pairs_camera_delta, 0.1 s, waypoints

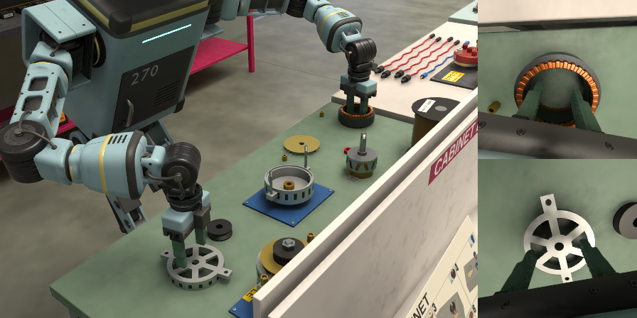R -99 191 1110, 4 86 51, 44 -47 76, 68. L 372 -143 1683, 5 85 52, 57 40 -72, 43. Base. Camera 784, -5 -86 -51

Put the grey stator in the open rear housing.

R: position x=+0 y=+0 z=+0 | L: position x=+0 y=+1 z=-1 rotation rx=+0.6 ry=+0.0 rz=+0.6 grip=+31 | base forward=+0 left=+0 turn_left=+0.0
